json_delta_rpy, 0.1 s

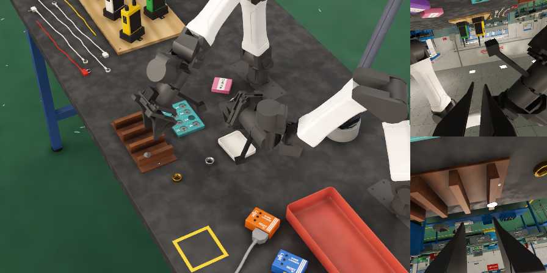R 476 -221 930, 65 -2 -76, 4 100 1, 44. L 313 -130 1003, -11 -99 1, 92 -10 37, 16. Camera 1095 893 2207, -40 -57 -71, -82 57 1

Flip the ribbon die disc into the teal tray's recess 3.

{"right": {"position": {"x": 6.7, "y": 9.3, "z": -11.2}, "rotation": {"roll": 0.0, "pitch": 0.0, "yaw": 0.9}, "grip": 0.58}, "left": {"position": {"x": 0.9, "y": 0.4, "z": -0.3}, "rotation": {"roll": -1.2, "pitch": -11.0, "yaw": 0.2}}}
